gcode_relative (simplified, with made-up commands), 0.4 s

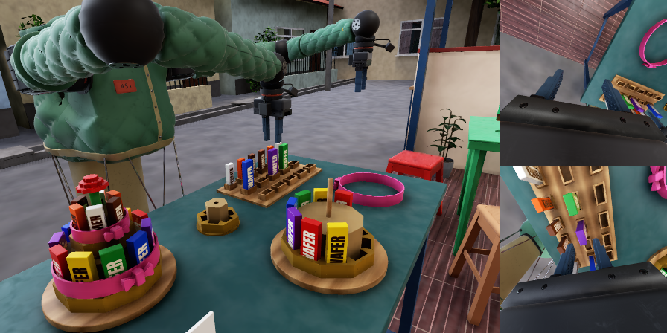R 567 176 147, 0 0 -100, 99 -10 0, 34. L 716 541 267, 0 0 -100, 12 -99 0, 74. Base. Camera 1057 -616 391, -56 76 -34, 81 58 -4

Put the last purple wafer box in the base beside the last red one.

T1 G91 G1 X-1.9 Y1.4 Z-11.1 A-0.1 B0.0 C2.4 S34.1
T2 G91 G1 X0.2 Y-0.3 Z0.0
